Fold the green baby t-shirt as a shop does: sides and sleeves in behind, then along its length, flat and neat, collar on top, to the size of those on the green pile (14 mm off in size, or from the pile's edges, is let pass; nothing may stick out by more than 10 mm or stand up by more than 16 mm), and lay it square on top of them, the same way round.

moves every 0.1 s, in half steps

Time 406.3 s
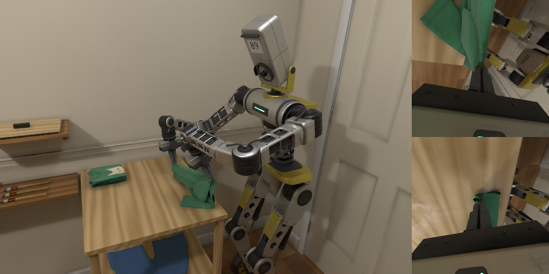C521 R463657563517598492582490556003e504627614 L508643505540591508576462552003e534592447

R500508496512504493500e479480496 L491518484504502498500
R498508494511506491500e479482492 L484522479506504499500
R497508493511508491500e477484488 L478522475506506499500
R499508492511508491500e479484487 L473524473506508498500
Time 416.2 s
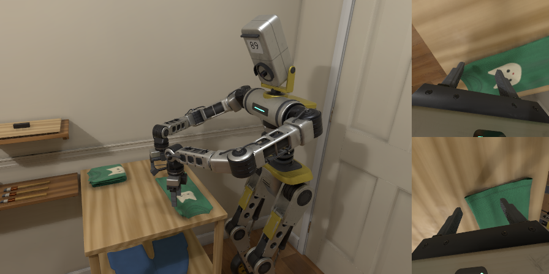C521 R451664551502600501591498540084e489610611 L473664494502600502508498600069e532598454

R499506503 L496504502498466501500
R499504503 L496506502498468501500
R499504503498500501505 L496506502500470500500
R501504502 L497504503500470500500
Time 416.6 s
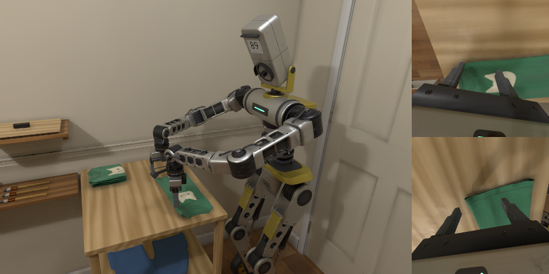C521 R451665551501600500591499541089e489610612 L473665495501600501483499599069e532599455

R501504502 L497502503498472501504e497496503
R499504503 L497502503498476501500
R499504503501500502504 L496502502501478502500
R499502503 L496504502500480500500
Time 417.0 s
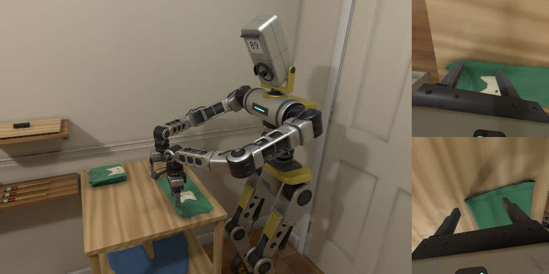C521 R451666552500600500591500541093e490611612 L472666495500600501465499594073e532599456

R498502501 L498504501500482500500
R498510501 L498508501500490500500
R500518500 L500516500500496500503
R502524499 L500522500
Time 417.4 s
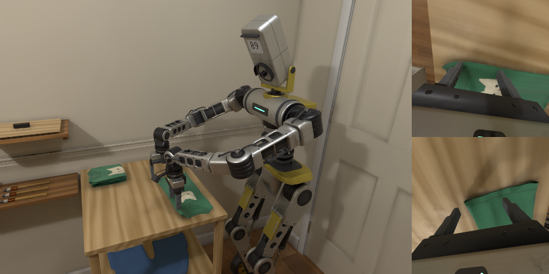C521 R451669552500600500591500541093e490611612 L472668495500600501459499591076e532601457

R502528499 L500524500498500501495
R500526500 L500522500
R500520500 L500516500500502500500
R500512500 L500510500
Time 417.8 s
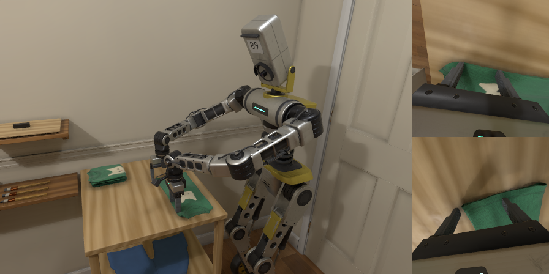C521 R451674552500600500591500541093e491613611 L472673495500600500459500591070e532603459

R500504500
hold
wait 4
R500502500 L500504500
R500504500
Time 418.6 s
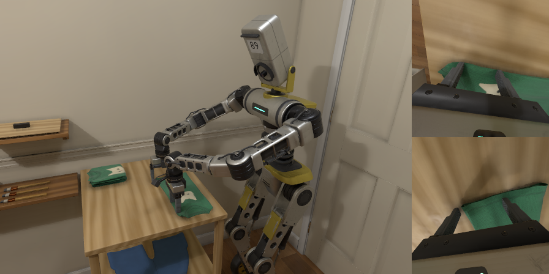C521 R451674552500600500591500541093e491613611 L472673495500600500459500591070e532603459

R500504500 L500504500
R500504500 L500504500
L500506500
R500504500
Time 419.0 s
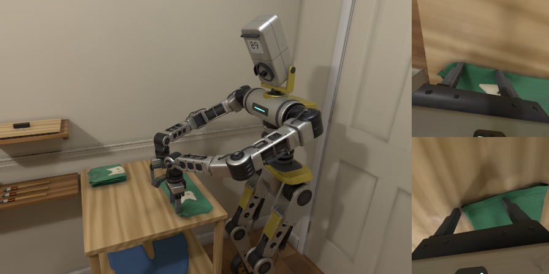C521 R451675552500600500591500541093e491614611 L472674495500600500459500591070e532603459

hold
R500504500
L500504500
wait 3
R503504501498500501493
R506504504498500501486
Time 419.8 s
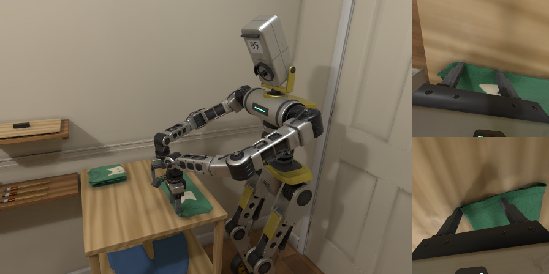C521 R451675552501600500591499541079e491614611 L472674495500600500459500591070e532604459

R506504504
R506504504501500502492
R509504505
R509504505500500500493
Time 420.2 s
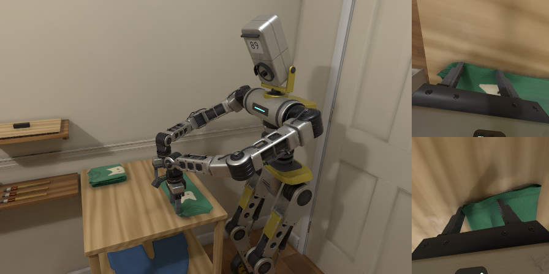C521 R453675553500600500591500541064e492614613 L472674495500600500459500591070e532604459

R508504503
R508504503500500500493
R509504505
R507504506
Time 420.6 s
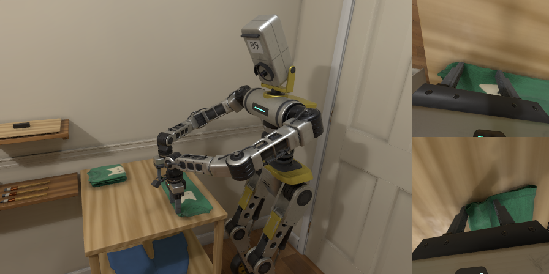C521 R454675553500600500591500541057e492614614 L472674495500600500459500591070e532604459

hold
R503504501
hold
R501504502500500500504
R500504500500500500509 L502502499
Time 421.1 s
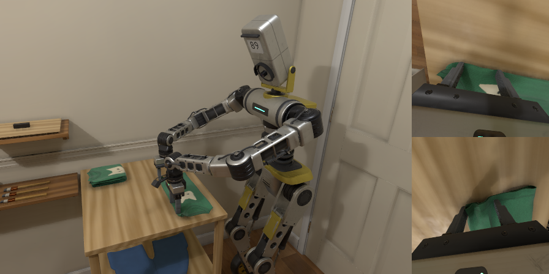C521 R455675554500600500591500541059e493614615 L472674495500600500459500591070e532604459

R497502499 L502492499
R495498498 L500482500
R495482498 L500474500
R497466499 L500472500
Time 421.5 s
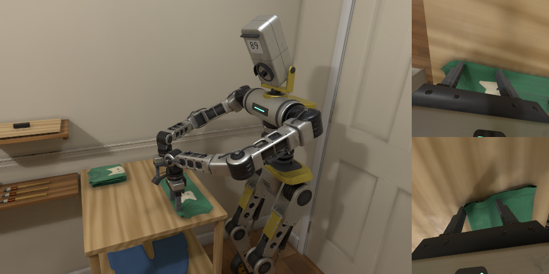C521 R454672553500600500591500541066e492614614 L472670495500600500459500591070e532602458

R497456499 L500472500
R499458498500500500505 L500476500
R499476498500492500500 L505486502
R498492496500484500497 L511494504
